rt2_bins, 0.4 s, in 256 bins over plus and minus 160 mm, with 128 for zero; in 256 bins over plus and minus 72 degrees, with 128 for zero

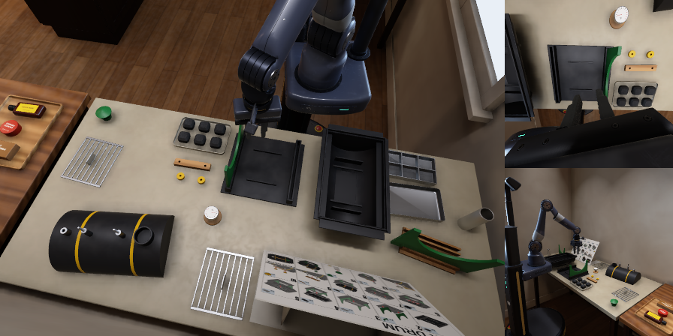R 368 -212 985, 0 0 -100, 14 -99 0, 29. Base. Camera 818 -218 1630, -47 0 -88, -3 100 1

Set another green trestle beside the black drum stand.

0 159 193 148 128 128 154 188 128 128 128
